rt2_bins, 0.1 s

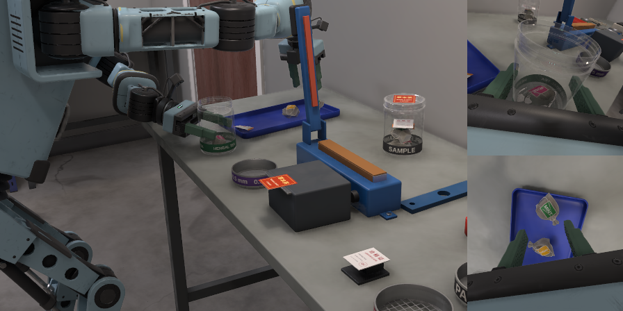R 711 -192 85, 21 6 -98, 29 -96 1, 58. L 389 -258 54, 53 -82 -21, -84 -54 1, 81. Base. Camera -311 -1431 527, 49 79 -37, 83 -55 -6

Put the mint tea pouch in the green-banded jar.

0 130 128 128 128 128 128 121 128 128 128 128 128 128 81 128 128 128
